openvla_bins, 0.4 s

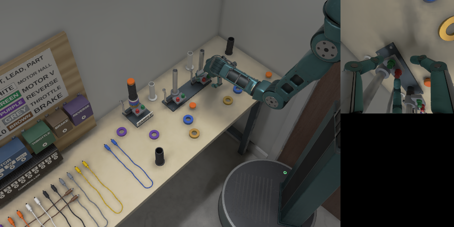R 178 -168 1657, -20 36 91, -31 86 -40, 70, tips 0 -44 152, 37 21 152, -37 22 153. Base. Camera 1338, -1 -57 -82

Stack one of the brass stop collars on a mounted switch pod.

145 153 86 117 136 121 119 128 127 128 131 130 129 126 130 129 128 128 128
